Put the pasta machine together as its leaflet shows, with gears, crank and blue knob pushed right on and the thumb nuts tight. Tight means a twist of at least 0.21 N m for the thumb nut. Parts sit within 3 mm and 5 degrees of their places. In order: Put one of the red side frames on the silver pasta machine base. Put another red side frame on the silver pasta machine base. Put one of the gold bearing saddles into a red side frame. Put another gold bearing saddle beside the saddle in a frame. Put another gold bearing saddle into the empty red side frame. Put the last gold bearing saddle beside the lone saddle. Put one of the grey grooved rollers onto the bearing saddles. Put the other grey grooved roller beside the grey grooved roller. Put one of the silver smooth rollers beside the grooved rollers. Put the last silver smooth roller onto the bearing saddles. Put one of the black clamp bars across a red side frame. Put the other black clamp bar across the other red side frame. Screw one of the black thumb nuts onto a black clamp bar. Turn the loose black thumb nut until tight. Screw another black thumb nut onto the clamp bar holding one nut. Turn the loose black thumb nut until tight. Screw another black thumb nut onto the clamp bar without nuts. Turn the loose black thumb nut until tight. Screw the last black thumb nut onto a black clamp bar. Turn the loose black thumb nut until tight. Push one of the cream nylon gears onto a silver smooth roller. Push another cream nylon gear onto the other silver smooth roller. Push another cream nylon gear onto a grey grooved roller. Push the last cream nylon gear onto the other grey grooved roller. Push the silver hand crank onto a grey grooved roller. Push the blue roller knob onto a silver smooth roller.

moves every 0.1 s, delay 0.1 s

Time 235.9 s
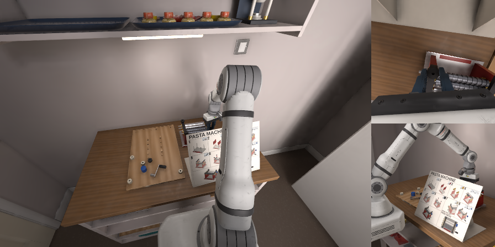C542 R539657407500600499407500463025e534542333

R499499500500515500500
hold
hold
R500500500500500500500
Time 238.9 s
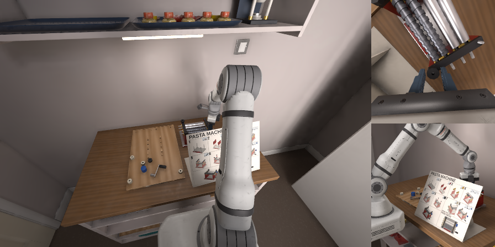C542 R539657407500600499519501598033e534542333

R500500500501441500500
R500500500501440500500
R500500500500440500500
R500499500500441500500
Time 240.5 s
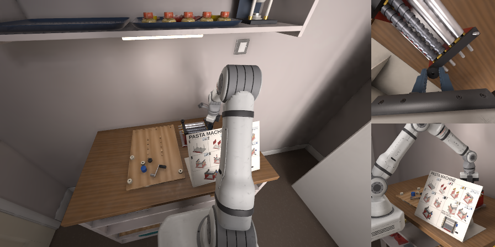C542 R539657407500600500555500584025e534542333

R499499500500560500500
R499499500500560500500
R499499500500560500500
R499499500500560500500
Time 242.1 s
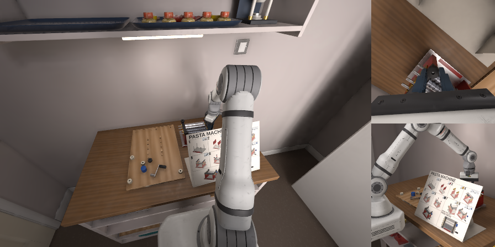C542 R539657407500600499444500417025e534542333

hold
hold
hold
R500500499500521500500
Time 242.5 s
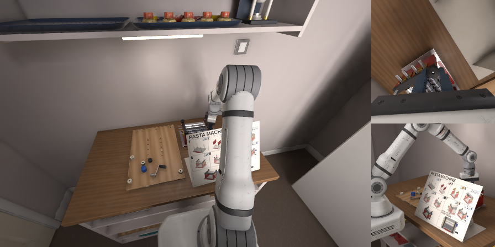C542 R539657407500600500472500404025e534542333

R500500499500544500500
R500500499500558500500
R500500499500557500500
R500500499500538500500
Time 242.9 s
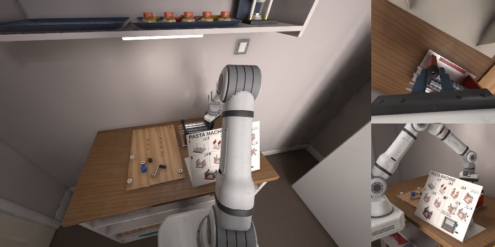C542 R539657407500600500425500434027e534542333

R500500499500517500500
hold
hold
R500500500500501500510
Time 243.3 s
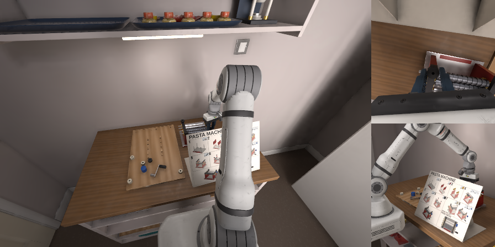C542 R539657407500600500412500453027e534542333

R500500500500501500509
hold
hold
R500497500
R499487499500499500500
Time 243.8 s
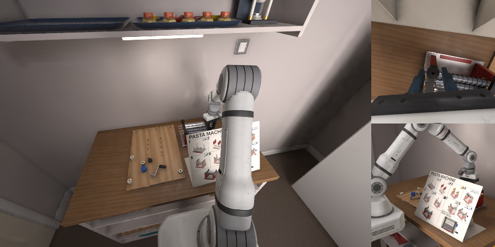C542 R539657407500600500411500454036e534542333

R497477498500498500504
R487474494500496500500
R475478489500494500500
R462486483500491500500
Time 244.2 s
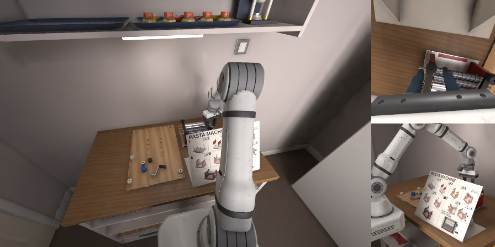C542 R537650406500600500413500451040e533539329

R453493479500488500500
R450499478500486500500
R449503478499484500500
R449506478499483501500
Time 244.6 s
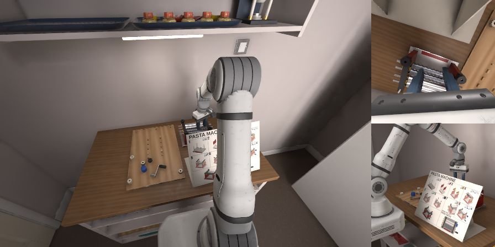C542 R520646398501600500421501438040e525534322

R449508478500482501500
R450510478500482501500
R451511478500481500500
R451513479500481500500
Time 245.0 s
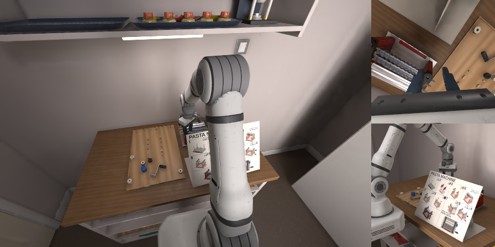C542 R497650388500600500442500419040e515533318

R451514478500481500500
R451514478499481501500
R451515479499481501500
R452517479500482501500
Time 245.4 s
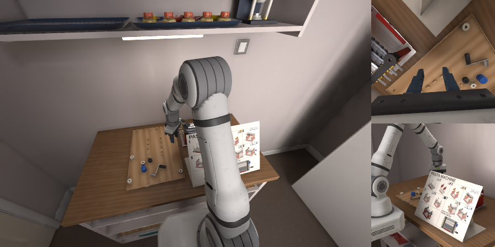C542 R480655380501600500462500407040e507534317

R452518479500482501500
R453519479500483500500
R453521480500485500500
R456525481500487501500
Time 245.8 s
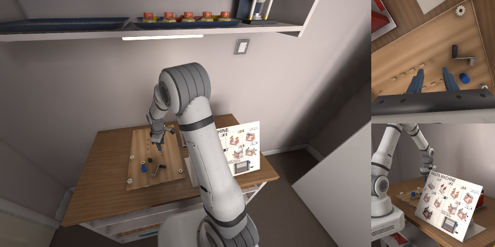C542 R460662372501600500487500401040e496538317

R462528483500489501500
R474527488500492501500
R486523494500495500500
R495513498
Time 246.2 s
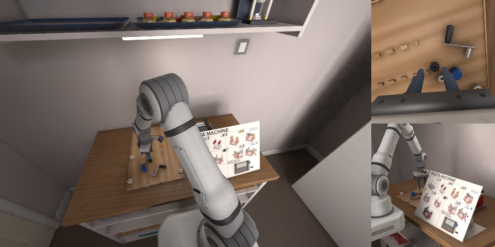C542 R445673365501600500503500400040e485544319

hold
R500500500500500501500
hold
hold
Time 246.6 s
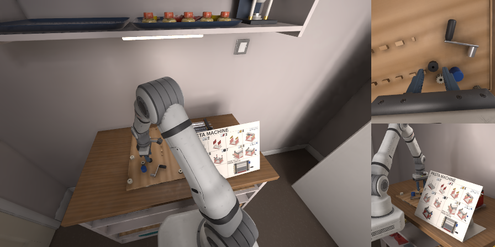C542 R443676365500600500505500400040e483546320

R500509500
R500519499
R500523499
R500518500
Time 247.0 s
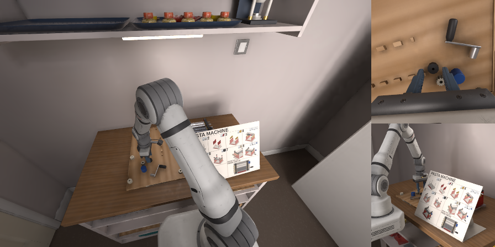C542 R444680365500600500505500400040e482548322

R501510500
hold
hold
R500500500500500500460
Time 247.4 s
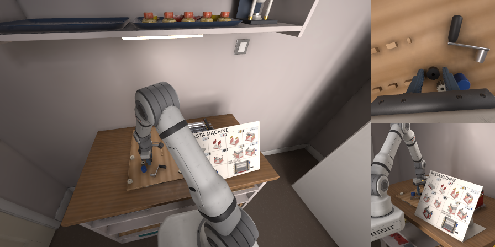C542 R444685365500600500505500400040e480551324

hold
hold
hold
hold
hold
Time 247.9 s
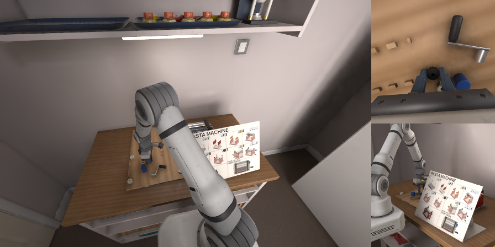C542 R444685365500600500505500400027e480551324

hold
hold
R501485500500497500500
R503470502500493500500
R512459509500484500500
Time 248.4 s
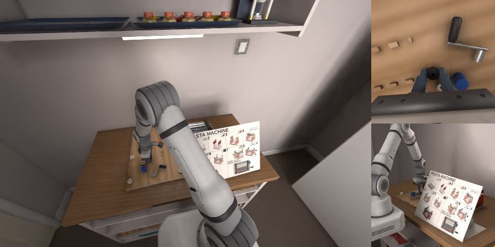C542 R444682365500600500508500400027e481550323

R523457517500476500500
R532461525499470500500
R538466529500466500500
R540473531500462499500
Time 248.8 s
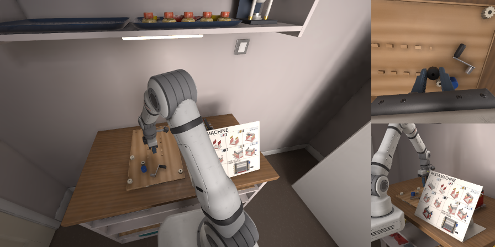C542 R456664374499600499547500412027e494540320

R541477531500460499500
R540480531500459499500
R539482531500459500500
R539485530500458500500
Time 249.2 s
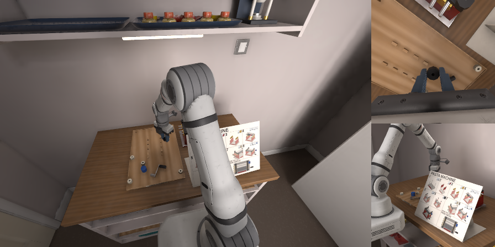C542 R470656385500600499583500445027e501538321

R539487529500458500500
R539488529500458500500
R538488529501457500500
R539489530501457499500
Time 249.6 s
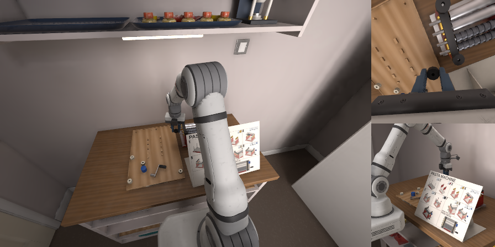C542 R486651397499600499600501500027e509538325

R540490531500457499500
R541491532500457500500
R541493532500457500500
R543493533501458500500
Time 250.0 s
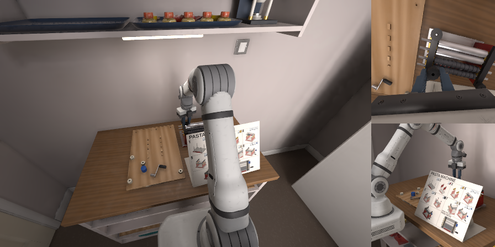C542 R502647410500600499582501557027e516541330

R545495534501459500500
R546497536500461500500
R546501535500463499500
R544506534500468499500
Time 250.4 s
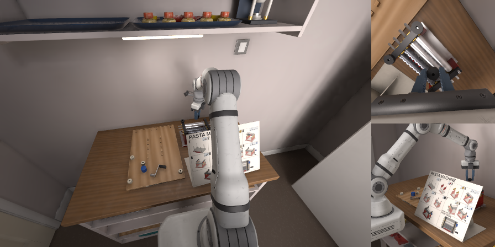C542 R522645426500600499533501594027e526550341

R539512530501474500500
R526517520501483500500
R513519510501490500500
R503512502
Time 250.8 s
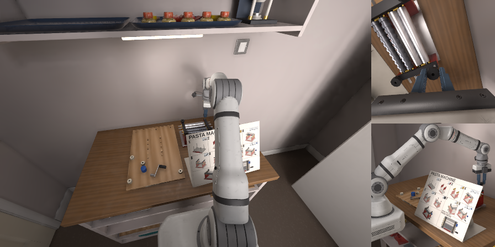C542 R533651434500600499508501600027e531558347

R501505500
hold
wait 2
R499501500
R498503500
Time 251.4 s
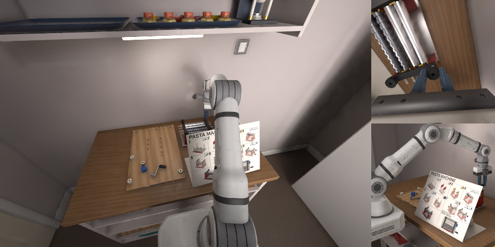C542 R534653435500600500506500600027e532559349

R498505500500499500500
R500505499
R501505499
R500505500
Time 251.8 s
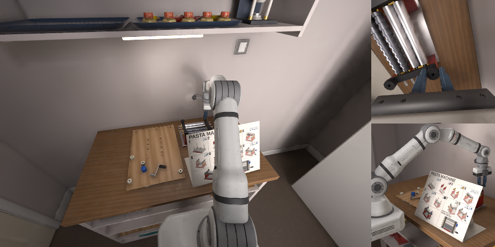C542 R534655435500600500505500600027e532560349

R500505500
R500505500
hold
hold
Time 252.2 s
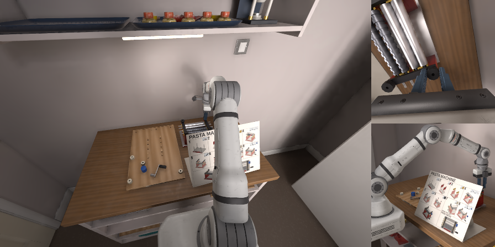C542 R534657435500600500505500600027e532561350

hold
R500500500500523500500
R500500500500545500500
R500500500500557500500
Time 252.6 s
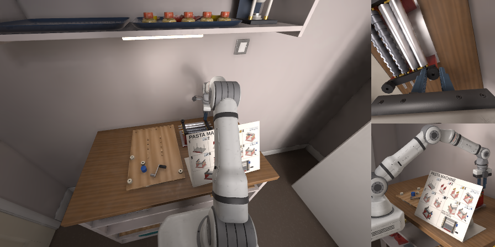C542 R534657435500600500525500597027e532561350

R500500500500557500500
R500500499500558500500
R500500499500558500500
R500500499500558500500
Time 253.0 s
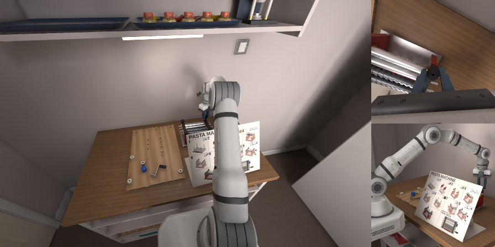C542 R534657435500600500587500549027e532561350

R500500499500558500500
R499500499500558500500
R499500499500558499500
R499500499500557500500
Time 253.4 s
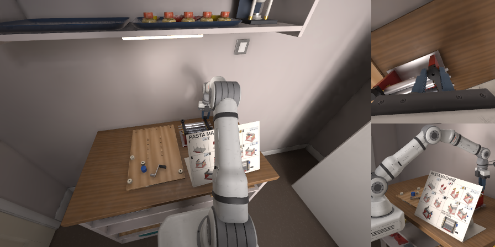C542 R534657435500600500598500480027e532561350

R499499499500557500500
R499499499500558500500
R499499499500558500500
R499499499500558500500
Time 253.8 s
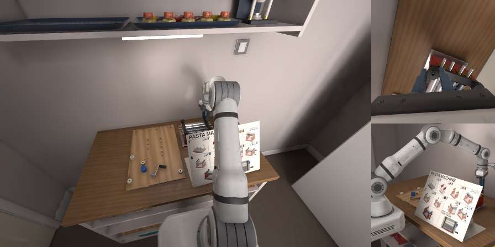C542 R534657435500600500554500416027e531561350

R499499500500558500500
R499499500500558500500
R499499500500558500500
R499499500500558500500
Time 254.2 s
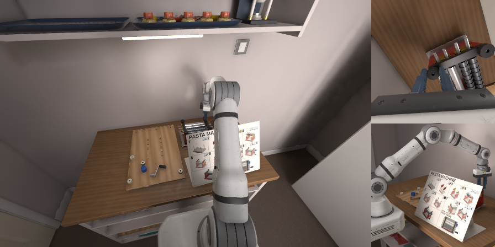C542 R534657435500600500476500403027e532561350

R499499500500558500500
R499499500500558500500
R499499500500554500500
R499499500500535500500
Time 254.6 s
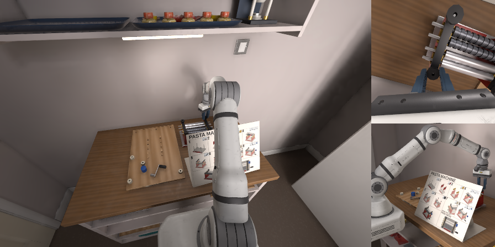C542 R534657435500600499413500451027e531561350

R499499500500514500500
hold
hold
R499499500500477500510
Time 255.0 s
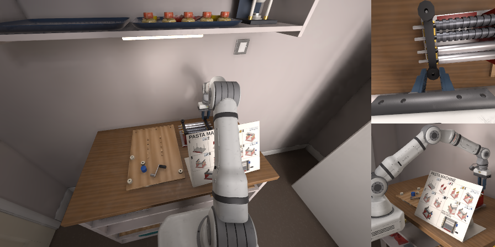C542 R534657435500600499402500480027e531561350

R499499500500454500507
R499499500500441500500
R499499500500439500500
R500500500500439500500
